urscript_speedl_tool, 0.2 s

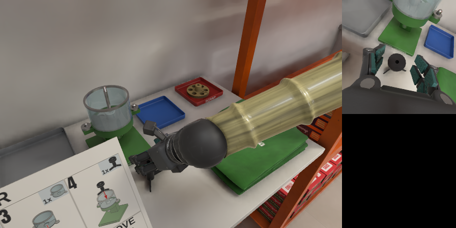R -65 450 386, -50 71 50, 70 0 71, 75. Base. Camera 558, -1 63 78, 100 2 0

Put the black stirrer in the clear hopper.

speedl(in_tool([-0.028, -0.001, 0.098, 0.00, 0.00, 0.00]), a=5)
rq_move(84)
set_base([0.000, 0.000, 0.00])
